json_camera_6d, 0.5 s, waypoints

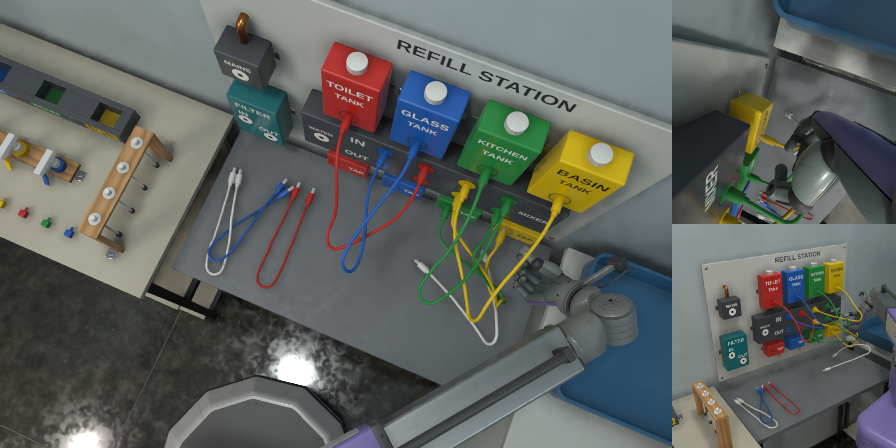R 348 55 1082, -67 -63 40, 22 34 91, 7, tips 18 30 104, 18 66 105, 7 37 87, -9 31 78, -19 32 70. Base. Camera 2017, -1 -25 -97
{"arm": {"position": [0.348, 0.055, 1.082], "rotation": [0.711, -0.698, 0.087, 0.224, 0.342, 0.912], "gripper": 0.007, "thumb": [0.018, 0.030, 0.104], "index": [0.018, 0.066, 0.105], "middle": [0.007, 0.037, 0.087], "ring": [-0.009, 0.031, 0.078], "little": [-0.019, 0.032, 0.070]}, "base": [0.000, 0.000, 0.000]}

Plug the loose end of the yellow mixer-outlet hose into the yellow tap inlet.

{"arm": {"position": [0.339, 0.043, 1.137], "rotation": [0.709, -0.700, 0.086, 0.226, 0.340, 0.913], "gripper": 0.007, "thumb": [0.018, 0.029, 0.104], "index": [0.018, 0.067, 0.105], "middle": [0.007, 0.037, 0.087], "ring": [-0.009, 0.031, 0.077], "little": [-0.018, 0.032, 0.071]}, "base": [0.000, 0.000, 0.000]}
